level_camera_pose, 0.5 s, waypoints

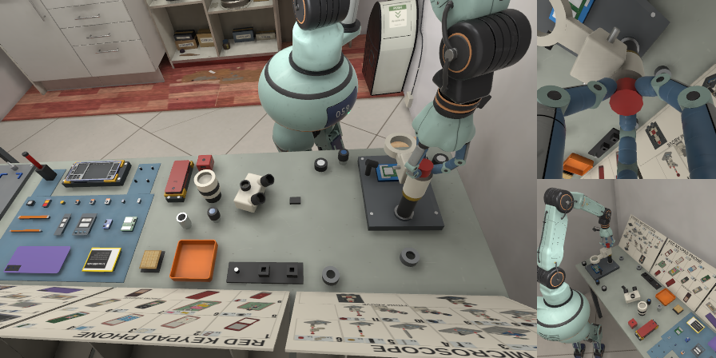R 248 490 382, -1 100 3, 5 3 -100, 24, tips 0 -19 145, 17 8 145, -18 12 145. Base. Camera 1514, -10 79 61, 99 13 0
R562622346499600503505503400024t500500500i500500500m500500500 B500500500

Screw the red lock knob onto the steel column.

R561622345502600501411502454024t500531479i461483468m537474467
